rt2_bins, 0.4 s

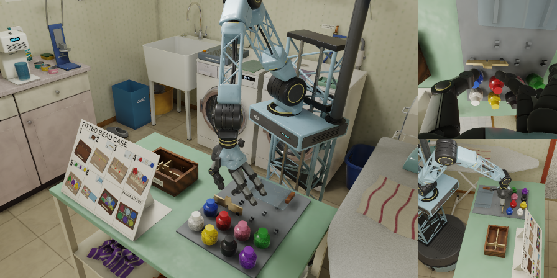R 561 281 927, -1 5 -100, -38 93 5, 33, tips 0 -29 176, 30 124 157, 0 27 178, -30 123 159. Camera 1099 1036 1670, -45 -74 -51, -86 51 1

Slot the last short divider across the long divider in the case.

0 127 130 105 128 128 128 199 128 128 128 128 128 128 128 128 128 128 128 128
